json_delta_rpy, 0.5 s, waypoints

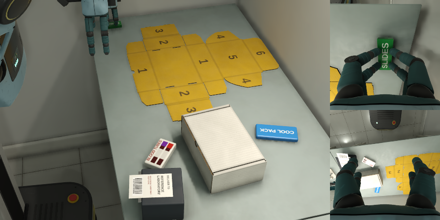R 346 -10 351, 0 0 -100, 0 100 0, 112, tips 19 -66 131, 19 66 131, -19 66 131, -19 -66 131. L 363 603 25, 0 0 -100, -11 99 0, 17, tips 19 17 129, 19 -16 128, -19 -16 129, -19 16 129. Base. Camera 416 -1022 1003, 8 73 -68, 99 -11 -1

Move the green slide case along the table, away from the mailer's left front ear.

{"right": {"position": {"x": 1.3, "y": 2.0, "z": 0.0}, "rotation": {"roll": -0.1, "pitch": 0.1, "yaw": 0.0}}, "left": {"position": {"x": -1.5, "y": 0.2, "z": -10.3}, "rotation": {"roll": -0.4, "pitch": 0.1, "yaw": 0.2}, "grip": 0.01, "thumb": {"thumb_x": 0.0, "thumb_y": -2.8, "thumb_z": -0.6}, "index": {"index_x": 0.0, "index_y": 6.9, "index_z": -2.1}, "middle": {"middle_x": 0.0, "middle_y": 6.1, "middle_z": -2.1}, "ring": {"ring_x": 0.0, "ring_y": -5.8, "ring_z": -1.5}}, "base": {"forward": -0.1, "left": -0.1, "turn_left": 0.0}}
